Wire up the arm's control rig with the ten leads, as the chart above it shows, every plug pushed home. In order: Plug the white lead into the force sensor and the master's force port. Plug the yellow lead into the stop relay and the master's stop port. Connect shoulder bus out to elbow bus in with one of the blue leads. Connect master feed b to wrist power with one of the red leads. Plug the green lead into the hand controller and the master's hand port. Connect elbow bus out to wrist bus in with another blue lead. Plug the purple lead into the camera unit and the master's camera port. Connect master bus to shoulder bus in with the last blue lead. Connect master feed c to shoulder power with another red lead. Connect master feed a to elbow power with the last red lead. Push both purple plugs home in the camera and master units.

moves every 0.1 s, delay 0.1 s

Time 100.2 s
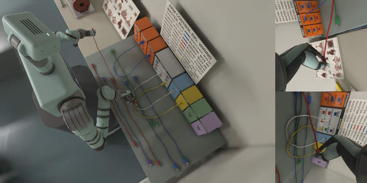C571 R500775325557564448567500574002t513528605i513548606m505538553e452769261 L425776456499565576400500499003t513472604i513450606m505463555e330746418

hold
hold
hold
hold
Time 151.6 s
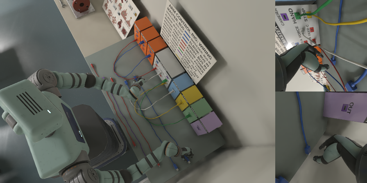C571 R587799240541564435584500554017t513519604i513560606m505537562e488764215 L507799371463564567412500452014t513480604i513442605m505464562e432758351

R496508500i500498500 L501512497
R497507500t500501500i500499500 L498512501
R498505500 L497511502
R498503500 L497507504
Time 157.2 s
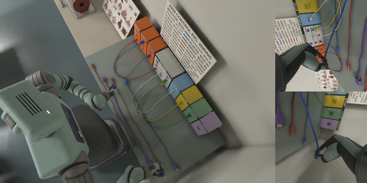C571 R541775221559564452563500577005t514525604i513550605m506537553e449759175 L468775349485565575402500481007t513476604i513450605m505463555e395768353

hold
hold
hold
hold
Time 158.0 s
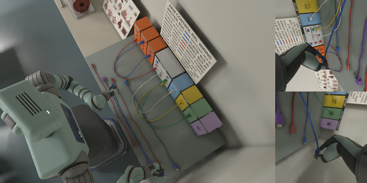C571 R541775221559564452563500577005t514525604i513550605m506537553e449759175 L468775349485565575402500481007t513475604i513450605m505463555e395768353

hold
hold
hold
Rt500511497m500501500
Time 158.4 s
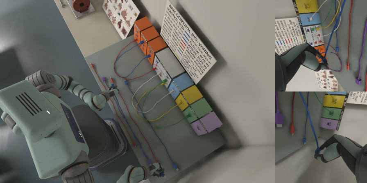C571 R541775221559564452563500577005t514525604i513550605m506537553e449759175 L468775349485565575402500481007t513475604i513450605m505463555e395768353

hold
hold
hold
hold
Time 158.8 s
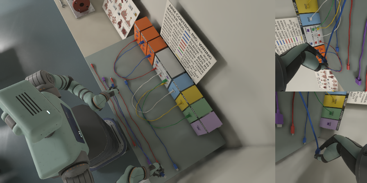C571 R541775221559564452563500577006t513525604i513550605m506538553e449759175 L468775349485565575402500481007t513475604i513450605m505463555e395768353

hold
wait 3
B500505500
B501512500
B501521500
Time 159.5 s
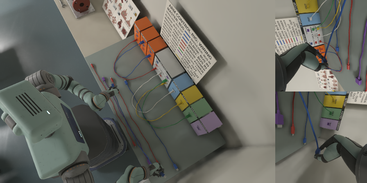C571 R540776222559565452563500577006t513525604i513550605m506538553e448759177 L467775350485564575402500481007t513475604i513450605m505463555e393768355

B502530499
Lt499496499m500500501 B503538499
B503545499
B503552499
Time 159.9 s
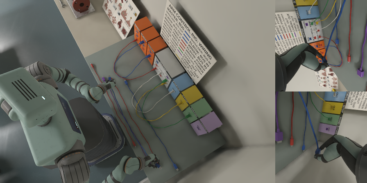C571 R533775238559564452563500577006t513525604i513550605m506538553e441759192 L460775366486565575402500481007t513475604i513449605m506463556e386768370

B504557499
B504561500
B504565499
B505568499
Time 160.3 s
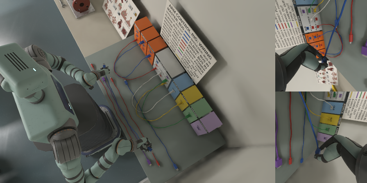C571 R521775261559564451564500577006t513525604i513550605m506538553e429759216 L449775389486564575402500482007t512475604i513450605m506463556e375768394

B505569499
B505569499
B505567499
B504565499
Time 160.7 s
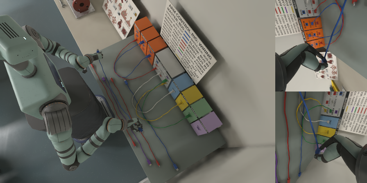C571 R509775286559564451564500577006t513525604i513550605m506538553e419759236 L437776414486565575402500482007t512475604i513450605m506463556e366768415

B504561499
B504557499
B503551499
B503545499
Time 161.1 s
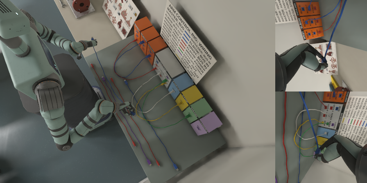C571 R498775309559564451564500577006t513525604i513550605m506538553e407759261 L426776438486565575402500482007t512475604i513450605m506463556e355768440

B503538500
B502530500
Lt501496499i500504499 B501521500
B501512500
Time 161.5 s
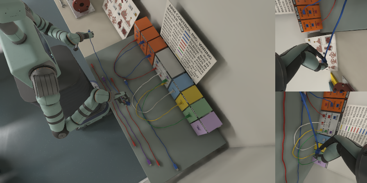C571 R491775324559564451564500577006t513525604i513550605m506538553e400759276 L420776452486565575402500482007t512475604i513450605m506463556e347768455

hold
hold
hold
hold
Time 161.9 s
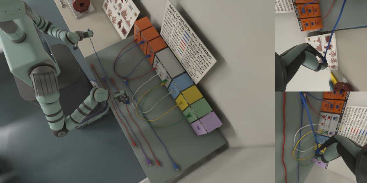C571 R491775324559564451564500577006t513525604i513550605m506538553e398759279 L419775453486564575402500482007t513475604i513449605m506463556e346768458

hold
hold
hold
hold
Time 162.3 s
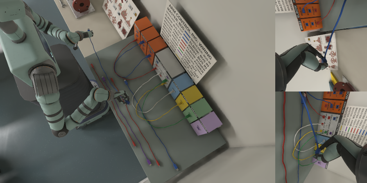C571 R491775325559564451564500577006t513525604i513550605m506538553e398759279 L419776453486565575402500482007t513475604i513449605m506463556e346768458

R504497511500496500500 L508497502498504502500
R508496523500492500500 L517495506496507504500
R512495535500489500500 L526495510494510507500
R515493543500487500500 L532494513492513508500e525487522
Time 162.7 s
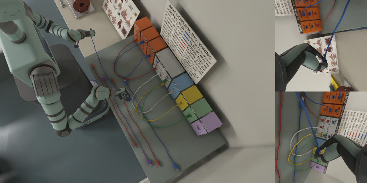C571 R494774334564564457556500583006t513525604i513550605m506538553e406760281 L426774455489568573401493492007t513475604i513449605m506463556e351766461

R516492547500486500500 L533492514491515508500t501495499i501506499
R516492547500485501500 L533492513491515509500t501494498i501507498m500500499
R515492546500484501500 L534492512492515509500t500492498i501508498m500500498
R514493545501484500500 L533491512492515508500t500491498i501509497
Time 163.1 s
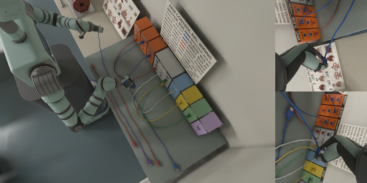C571 R502772355571564471537501593006t513525604i513550605m506538553e423761288 L442772461494575566403479516006t513475604i513450605m506463555e363759471

R511495545501484500500 L531492508493516505500t501490498i502510497m500500498
R506497545500484500500 L530494502494517503500
R501500545500483500500 L529496496497518500500t501490497
R497503545501482501500 L527498491499518497500
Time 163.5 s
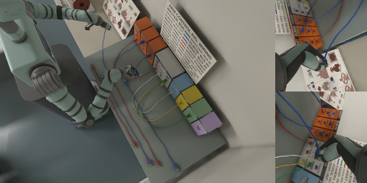C571 R505771373576564486517501599006t513525604i513550605m506538553e433759294 L454770462503580560411475537006t513475604i514450605m506463553e371752476

R494505545501481501500 L526499489499518496500
R494506544501481500500 L526499488499519495500
R494506544501481500500 L526499488500519495500
R494506545500481501500 L527499488500519495500
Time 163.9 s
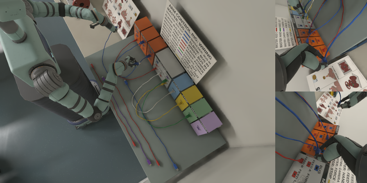C571 R504774393576564508489501599006t513525604i513550605m506538553e444756301 L467770457523580556423480561006t513474604i514450605m506463553e376747478

R496508545500482501500 L528500487499518493500
R497510545500482501500e523488527 L528501486498517490500
R497512545501482501500e523486530 L527502486497515489500
R498514543501484500500 L527503487497514488500
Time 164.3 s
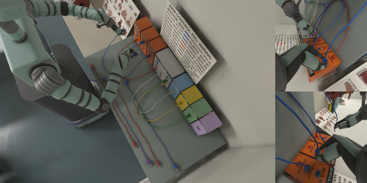C571 R502779417570565530460501592006t513525604i513550605m506538553e457750315 L483771451548576544441491580006t513474604i514450605m506463553e383744477

R503514534500488500500 L525505491498511490500
R506511525500491501500 L521505495499508493500
R507507514 L515505500499504496500
R507504506 L508505502
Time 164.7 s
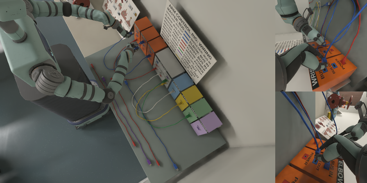C571 R504785428565565539449501586006t513525604i513550605m506538553e463745324 L492773449560571536451498587006t513474604i514450605m506463553e386743475

R503501502 L503502501t501492498i500509497m500499499
Lt501496499i500506498
Lt501497499i500504498m500500501
Li501504499m500501502
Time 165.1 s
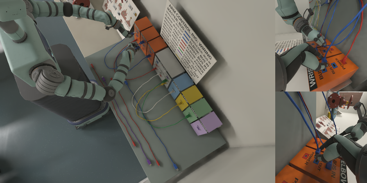C571 R506786429565565539448501586006t513525604i513550605m506538553e464743326 L494774449561571535451499587007t513475604i513450605m506462552e388743475

Lm500501503
hold
R499499501
R498499501
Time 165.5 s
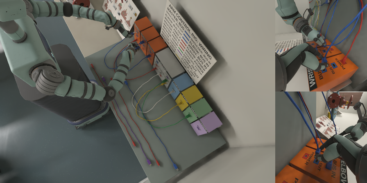C571 R506786429565565539448501586006t513525604i513550605m506538553e464743327 L494774449561571535451499587007t513475604i514449605m506463555e388743475

hold
hold
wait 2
R502499501500501500500 L501498502497501500500
R505499503501502500500 L504498504494503500500
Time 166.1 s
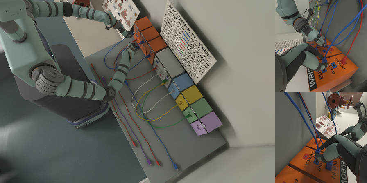C571 R506786429565565539448501586006t513525604i513550605m506538553e464743327 L494774449561571535451499587007t513475604i514449605m506463555e388743475

R507499504501503500500 L506498504493503501500
R508499503501503501500 L507497504494502501500
R506499503 L505497504496501500500
R504498502 L503498502
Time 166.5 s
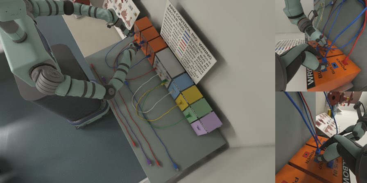C571 R509787431566565537451499587006t513525604i513550605m506538553e464743329 L497774451561575526454506589007t513475604i514449605m506463555e390740476

R503498501 L502498501
R503498501 L502498501
hold
hold
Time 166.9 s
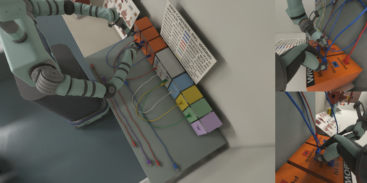C571 R510787432566565537452499588006t513525604i513550605m506538553e464742331 L498774452561575525454508589007t514475604i514449605m506463555e391739475

Lt499495499i500506498
Lt499494499i500507498
Rt501514496i502486495 Lt500490497i502511496m500500499
R502498501t503524491i505476489m500499501 L501499501501501500500t501481494i504519492
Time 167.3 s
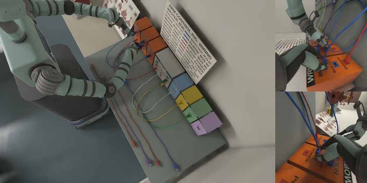C571 R511786432566565537452499588006t513525604i513550605m506538553e464742331 L499774452561575525454508589006t514475604i513450605m506463555e391739475

R503499502499500499500t504532485i507469482 L502499502t503471487i506528484
R504499502498499499500t504532484 L503499503501501500500t503468485i507530482m500500499
R505499502t504533484i507469482m500501500 L505499504501501500500
R506499502499499500500i507469481 L506500505502501501500m500499499
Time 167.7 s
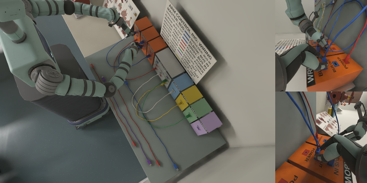C571 R511786432566565537451501587004t514526604i513549605m506537553e465741333 L499774452562575525456506590004t515474604i513451605m506463554e393738475

R507499503499498500500i507468481 L507500505502501501500m500499499
R508500503498499499500 L508500506501501500500
R508500504498499499500 L508501506501502500500
R508500504 L507500506
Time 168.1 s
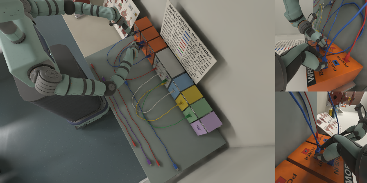C571 R512786433566565537449502586005t515526604i513549605m506538553e466739334 L500774453561575525457504590005t515474604i513451605m506462553e394737474

R509500504499499500500 L508500506501501500500
hold
R508501504 L508501505
R507501503 L507501506
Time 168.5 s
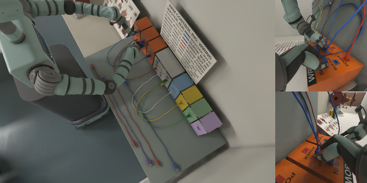C571 R513786433566565538448504585005t516526604i513549605m506538553e466738336 L500774453562574525460503592004t517474604i514451605m506462553e395736473

R507501501 L506501507500499500500
hold
R506501502 L506501506
hold
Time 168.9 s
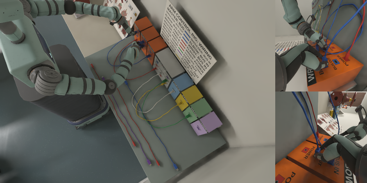C571 R513786433566565538448504585005t516527604i513549605m506538553e466738336 L501774453562575525460502591004t517473604i513451605m506462553e395736474

R505501502500501501500 L506501505499499500500
R502501501502503502500 L504500503497497499500
R499500500504505503500 L501500500496494498500
R498499500503504502500 L500499499
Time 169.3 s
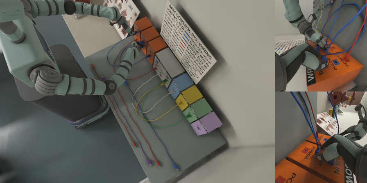C571 R513786433566565537450501587005t515526604i513549605m506538553e466739335 L500774453561575525457505590004t516473604i513451605m506462553e395736474

R498499500 L500499499
R498499500
Rt503534483i507467481 L500498500499500499500
R498499500
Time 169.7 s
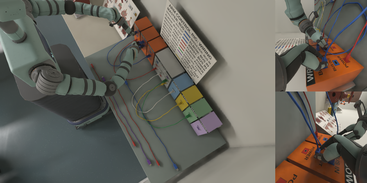C571 R513786433566565537452499588005t514526604i513549605m506538553e466740333 L500774453561575525455507589004t515473604i513451605m506462553e393738474

hold
Rt504533484
Rt503525490i505476488m500500501 L501499501500500500500t503469485m500500499
Rt500508498i501495497m499499504 L503499502501501500500
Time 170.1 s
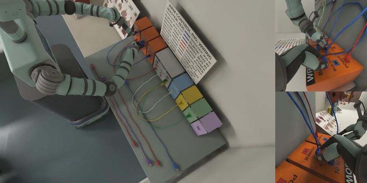C571 R513786433566565537452499588005t513526604i513549606m506538553e465740333 L500774453562575525455507589004t515473604i513451605m506462553e393738475

Rt500495500i500508499m499499505 L504499503501502500500
Rt500494500i500511500m499499508 L505499504501502501500
Rt500493500i499511500m500499507 L506500505502501501500
Ri499506500m500500506 L507500506502501500500
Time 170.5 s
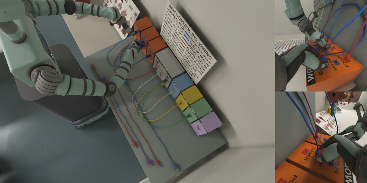C571 R512786433566565537452499588012t513522604i513557605m505537560e465741333 L501774453561575525457505590004t517473604i513451605m506462552e394737474

Rt500498500i500501500m500500504 L507500507501501500500
Ri500499500 L508501507501501500500
Rt500501500 L507501508
hold
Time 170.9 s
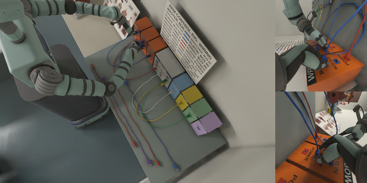C571 R512786432566565537452499588017t512519604i513560605m505536564e465740333 L502774453561575525459502591004t519472603i513450605m506462552e396735473

hold
L504500505
L505500504
Rm500500499 L505501504
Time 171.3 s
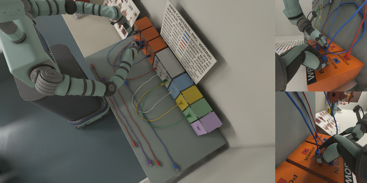C571 R512786433566565537452499588016t513519604i513560605m505536565e465740333 L502774454561575525459503591004t519472603i513450605m506462552e396735473

L505502504
L504502505
Rm500501499
L504501506
Rm500501499
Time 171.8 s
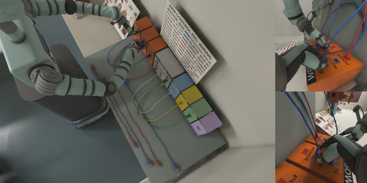C571 R512786433566565537452499588016t513519604i513560605m505537563e465740334 L502774454561575525459503591004t519472603i513450605m506462552e396735473

L504501505
hold
L504501504
L501500502498497499500
L498500499496494498500
Rm501499499 L498500498496496498500
